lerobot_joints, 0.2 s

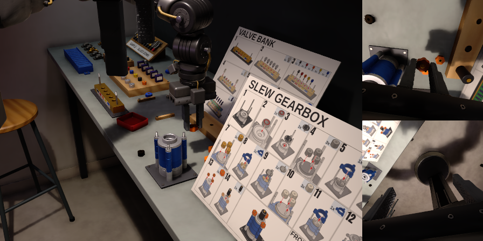R joints 141 6 -97 110 -68 47 -145, 367 -19 444, 0 0 -100, -25 -97 0, 110. L joints 96 57 -115 98 -69 0 56, 489 448 93, 1 0 -100, 96 27 1, 25. Torso joints 783. Camera 385 -447 567, 7 89 -46, 100 -9 -1
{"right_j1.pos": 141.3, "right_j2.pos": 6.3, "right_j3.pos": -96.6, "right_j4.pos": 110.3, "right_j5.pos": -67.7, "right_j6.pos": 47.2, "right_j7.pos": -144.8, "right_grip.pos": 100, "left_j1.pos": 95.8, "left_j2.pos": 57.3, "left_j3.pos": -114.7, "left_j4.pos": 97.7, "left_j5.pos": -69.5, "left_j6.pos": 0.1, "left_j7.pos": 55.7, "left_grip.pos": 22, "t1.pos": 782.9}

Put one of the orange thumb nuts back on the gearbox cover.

{"right_j1.pos": 141.2, "right_j2.pos": 6.4, "right_j3.pos": -96.6, "right_j4.pos": 110.4, "right_j5.pos": -67.7, "right_j6.pos": 47.2, "right_j7.pos": -144.8, "right_grip.pos": 100, "left_j1.pos": 102.5, "left_j2.pos": 57.1, "left_j3.pos": -116.1, "left_j4.pos": 104.8, "left_j5.pos": -73.3, "left_j6.pos": 2.4, "left_j7.pos": 84.6, "left_grip.pos": 0, "t1.pos": 783.1}
